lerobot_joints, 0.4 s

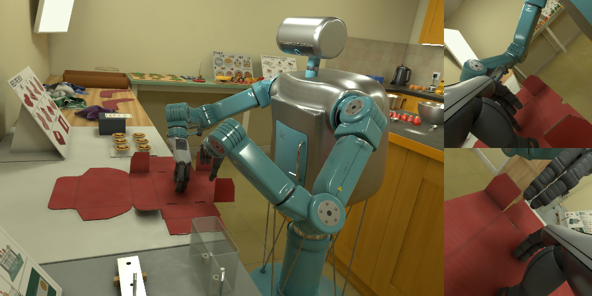R joints 72 20 -59 91 72 -72 -32, 536 3 18, 11 1 -99, 5 100 1, 56, tips 15 11 124, 21 82 125, 4 83 125. L joints 52 27 -24 107 91 -88 -41, 469 77 94, -2 -35 -94, 5 94 -35, 53, tips 15 -13 125, 21 -81 125, 4 -81 126. Torso joints 189. Base. Camera 784 923 458, -36 -88 -31, -93 35 10
{"right_j1.pos": 71.7, "right_j2.pos": 19.5, "right_j3.pos": -58.6, "right_j4.pos": 90.7, "right_j5.pos": 72.3, "right_j6.pos": -71.5, "right_j7.pos": -31.8, "right_grip.pos": 58, "right_thumb_x.pos": 15.1, "right_thumb_y.pos": 11.4, "right_thumb_z.pos": 124.1, "right_index_x.pos": 20.9, "right_index_y.pos": 81.6, "right_index_z.pos": 125.4, "right_middle_x.pos": 4.0, "right_middle_y.pos": 83.1, "right_middle_z.pos": 125.1, "left_j1.pos": 51.9, "left_j2.pos": 26.6, "left_j3.pos": -23.8, "left_j4.pos": 107.0, "left_j5.pos": 90.7, "left_j6.pos": -87.5, "left_j7.pos": -41.2, "left_grip.pos": 56, "left_thumb_x.pos": 15.3, "left_thumb_y.pos": -12.8, "left_thumb_z.pos": 124.6, "left_index_x.pos": 20.6, "left_index_y.pos": -81.2, "left_index_z.pos": 125.4, "left_middle_x.pos": 4.0, "left_middle_y.pos": -81.2, "left_middle_z.pos": 125.7, "t1.pos": 189.1, "forward.pos": 0.0, "left.pos": 0.0, "turn_left.pos": 0.0}

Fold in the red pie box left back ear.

{"right_j1.pos": 71.1, "right_j2.pos": 19.2, "right_j3.pos": -59.5, "right_j4.pos": 89.6, "right_j5.pos": 71.3, "right_j6.pos": -71.3, "right_j7.pos": -32.2, "right_grip.pos": 69, "right_thumb_x.pos": 14.7, "right_thumb_y.pos": 7.9, "right_thumb_z.pos": 124.2, "right_index_x.pos": 21.8, "right_index_y.pos": 94.5, "right_index_z.pos": 124.4, "right_middle_x.pos": 4.1, "right_middle_y.pos": 82.7, "right_middle_z.pos": 125.2, "left_j1.pos": 53.0, "left_j2.pos": 27.1, "left_j3.pos": -22.7, "left_j4.pos": 102.4, "left_j5.pos": 92.4, "left_j6.pos": -88.5, "left_j7.pos": -45.2, "left_grip.pos": 35, "left_thumb_x.pos": 15.8, "left_thumb_y.pos": -21.4, "left_thumb_z.pos": 123.6, "left_index_x.pos": 20.6, "left_index_y.pos": -73.8, "left_index_z.pos": 124.9, "left_middle_x.pos": 4.1, "left_middle_y.pos": -75.4, "left_middle_z.pos": 125.2, "t1.pos": 188.3, "forward.pos": 0.0, "left.pos": -0.1, "turn_left.pos": 0.0}
